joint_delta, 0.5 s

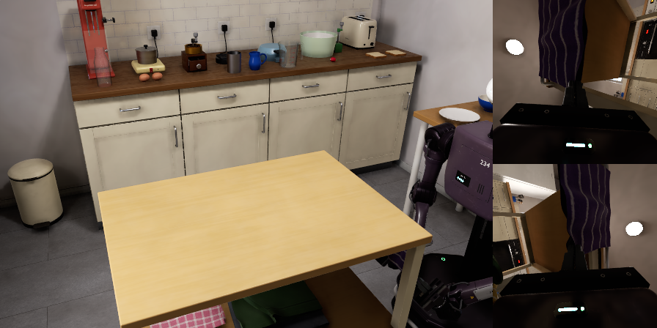R joints -7 11 -46 70 68 68 -57, 413 -83 570, 65 24 72, -74 0 67, 2. L joints -8 12 -43 70 68 70 -53, 416 110 566, 65 -24 72, 74 -1 -67, 2. Torso joints 399. Base. Camera 1370 914 1597, -33 -82 -47, -93 38 0

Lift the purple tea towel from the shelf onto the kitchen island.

R500500500500500500500503 L500500500500500500500498 B500500500
